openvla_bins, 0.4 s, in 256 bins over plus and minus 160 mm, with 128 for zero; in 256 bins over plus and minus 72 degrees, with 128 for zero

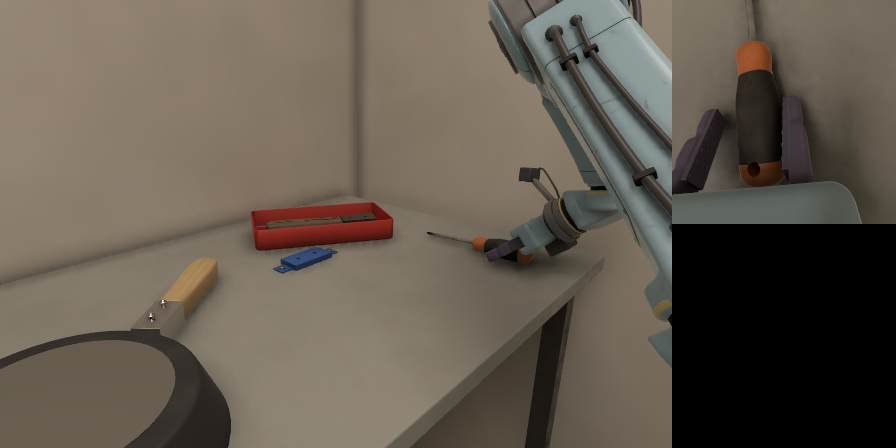R 298 38 770, -52 44 73, 73 -22 65, 50. Camera 293, -1 -95 -31

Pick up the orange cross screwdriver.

128 128 128 128 129 128 35
